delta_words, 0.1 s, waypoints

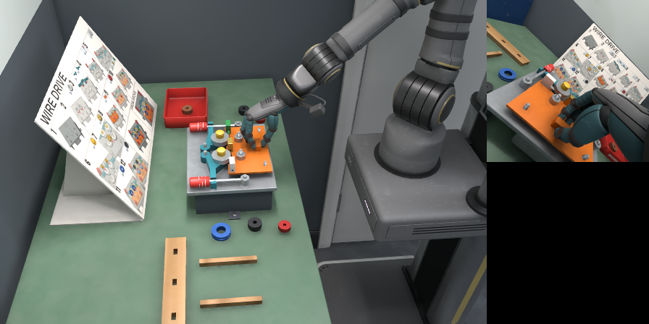R 30 660 825, -11 99 -8, -99 -12 -5, 7, tips 13 28 105, 21 47 105, 6 48 105. Base. Camera 1583, 0 66 76, 100 0 0

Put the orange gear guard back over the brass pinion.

R right 0 tipaway 1 open 4t500498500i500503500m500502500 B499500500
